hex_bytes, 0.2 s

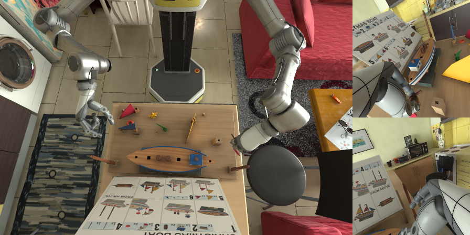R -260 644 184, 58 64 -50, -66 1 -75, 29, tips 14 20 134, 17 82 135, 7 47 80, -11 43 71. L 237 723 152, -13 99 8, 77 5 64, 2, tips 16 -35 134, 18 -58 136, 7 -48 68, -11 -47 60. Base. Camera 1767, 0 94 33, 100 0 0

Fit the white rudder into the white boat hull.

800800800800800800B868008008008008008008008008008008008007DD71C7F882D7DB620FFF800800800800800800800800800800800800800800800
